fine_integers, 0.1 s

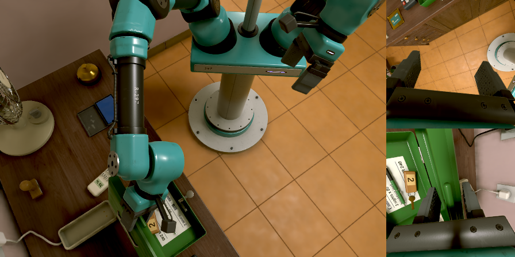R 803 -329 203, 58 -35 -73, 46 -60 65, 39. L 483 27 392, 36 -38 -85, -93 -6 -37, 94. Camera 867 -181 936, -39 -3 -92, -6 100 0
80254,-32891,20257,23137,9019,5915,3935,48310,2667,39250,21188,-21440,8510,9400

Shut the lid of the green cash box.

77707,-29636,19784,22529,8633,5444,4654,48301,2690,39260,21192,-21437,8522,9400
